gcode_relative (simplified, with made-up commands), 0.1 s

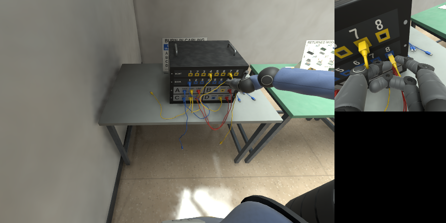R 794 -642 999, 74 -35 -58, -57 -78 -25, 0, tips 0 -7 168, 15 20 177, -15 -25 119. Base. Head -14 46. Camera 132 -28 1574, 67 -16 -72, -24 -97 -1

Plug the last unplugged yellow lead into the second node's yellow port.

M100 (thumb) 0.0 5.0 -4.5
M100 (index) 0.0 -0.4 -1.5
